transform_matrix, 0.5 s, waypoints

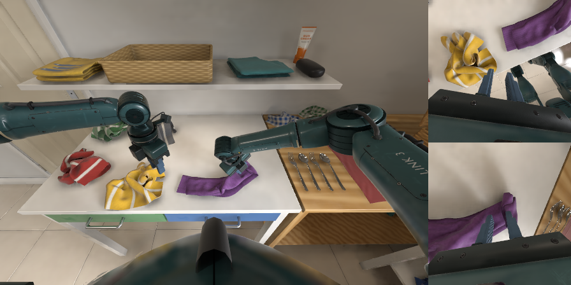R 505 -116 854, 29 -40 -87, 51 -70 50, 26. L 411 179 985, 0 0 -100, -63 -78 0, 26. Base. Head 0 43. Camera 112 0 1369, 73 0 -68, 0 -100 0
right matrix: 0.811 0.507 0.291 0.505 0.584 -0.704 -0.403 -0.116 0.000 0.497 -0.868 0.854; gripper: 0.026
left matrix: 0.777 -0.630 0.002 0.411 -0.630 -0.777 0.005 0.179 -0.002 -0.005 -1.000 0.985; gripper: 0.026
base: 0.000 0.000 0.000
head: 0.000 0.750

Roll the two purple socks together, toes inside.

right matrix: 0.829 0.543 0.135 0.505 0.559 -0.804 -0.202 -0.116 -0.001 0.243 -0.970 0.885; gripper: 0.038
left matrix: 0.777 -0.630 0.002 0.411 -0.630 -0.777 0.005 0.178 -0.002 -0.005 -1.000 0.985
head: 0.002 0.748
